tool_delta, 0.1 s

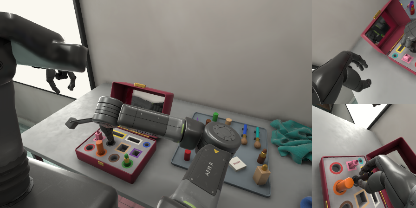R -173 474 536, 1 99 11, -32 -10 94, 12, tips 16 33 124, 23 58 124, 6 62 125, -10 43 56, -22 42 51. L -353 337 648, 0 100 0, -72 0 -69, 32, tips 15 -23 125, 24 -70 125, 6 -71 125, -10 -40 66, -21 -39 59. Base. Camera 559, 0 53 85, 100 0 0

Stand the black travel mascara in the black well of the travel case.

R499501496500500500504t500499500i500503500m500501500r500500500l501500500 L500500500500500500501t500501500i500500500m500500500r500500500l500500500 B500500500
